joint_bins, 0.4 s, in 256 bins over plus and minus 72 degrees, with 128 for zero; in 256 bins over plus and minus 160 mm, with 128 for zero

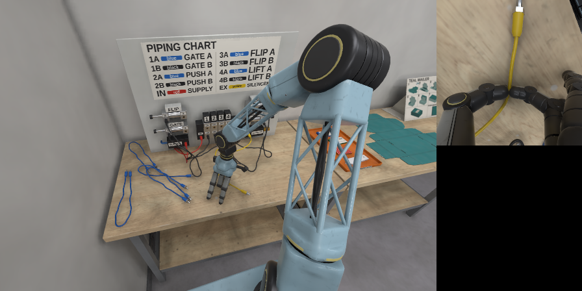R joints 36 31 40 123 -31 37 -111, 579 -17 9, -3 2 -100, -72 69 4, 0, tips 0 -13 156, 30 105 171, 0 9 158, -30 110 169. Torso joints 468. Base. Head -16 40. Camera 22 180 749, 74 -21 -64, -28 -96 0

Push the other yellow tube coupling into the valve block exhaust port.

128 128 128 128 128 128 128 49 128 122 129 128 137 121 128 136 130 128 132 124 128 128 128 128 128 128
